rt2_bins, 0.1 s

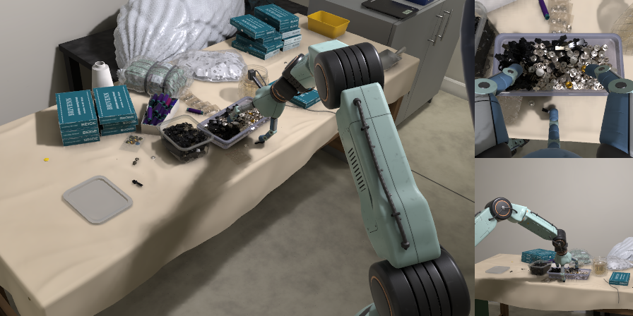R 185 -689 53, 43 -38 -82, -88 -38 -28, 109, tips 0 -63 146, 54 31 147, -54 31 147. Camera 315 438 796, -7 -78 -62, -100 4 7

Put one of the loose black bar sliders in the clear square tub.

0 127 128 132 129 128 129 62 128 131 128 126 127 128 130 127 128
